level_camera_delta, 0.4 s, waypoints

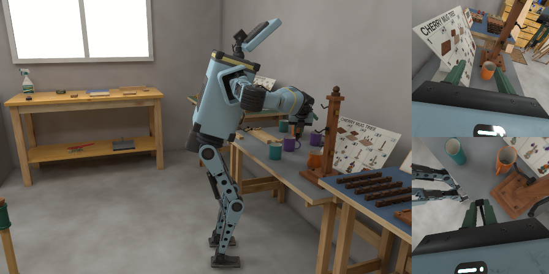R 470 448 1523, 8 88 47, 98 2 -19, 17. L 653 460 1874, 29 31 -91, -95 -1 -31, 66. Base. Camera 706, 0 29 96, 100 0 0

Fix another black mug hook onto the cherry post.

R550512420506474501483 L500500500 B500500500
